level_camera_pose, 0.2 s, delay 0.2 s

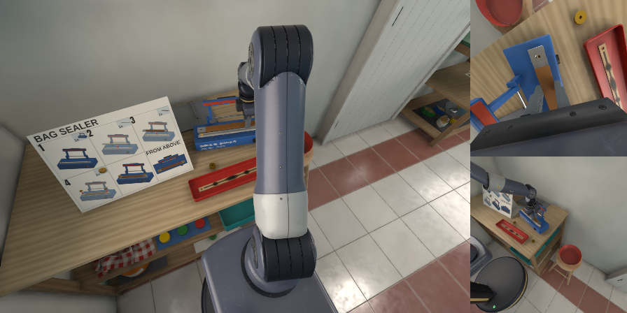R 48 611 611, 0 100 1, 19 1 -98, 25. Base. Head -22 54. Camera 724, 0 81 58, 100 0 0
R512653403500600501519501402025 B500500500 E500500

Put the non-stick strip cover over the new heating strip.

R512653403500600501519501402001
